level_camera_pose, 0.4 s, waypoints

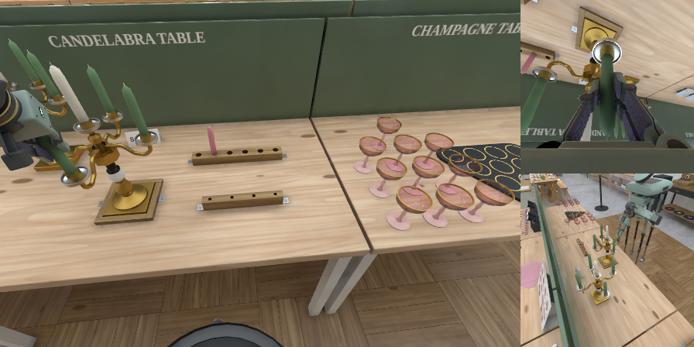R -415 294 374, -26 84 48, -88 1 -48, 20. Base. Camera 1354, 0 70 71, 100 0 0
R396573344474584548412501452020 B500500500

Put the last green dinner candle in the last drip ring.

R396573345475586545412499452000
